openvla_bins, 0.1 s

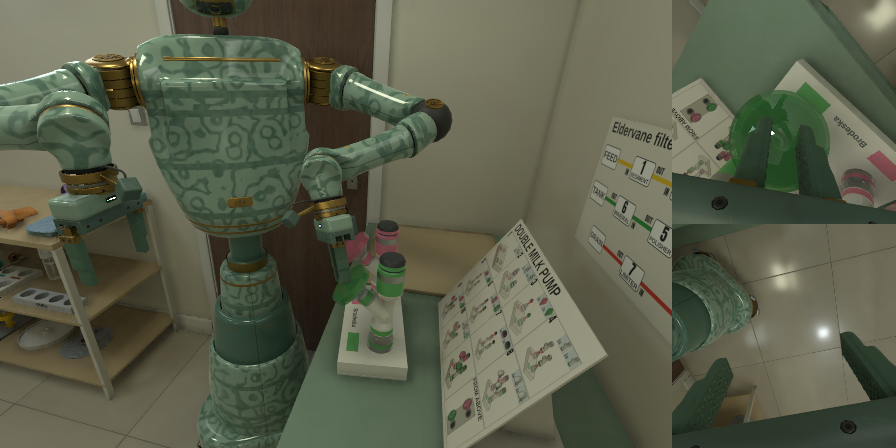R -353 58 550, 1 91 41, -24 40 -88, 94. L 13 103 674, 19 98 8, -28 -3 96, 22. Base. Camera 1366, 0 -91 -40

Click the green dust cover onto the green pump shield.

128 128 128 128 128 128 219 128 128 128 128 128 128 88 128 128 128
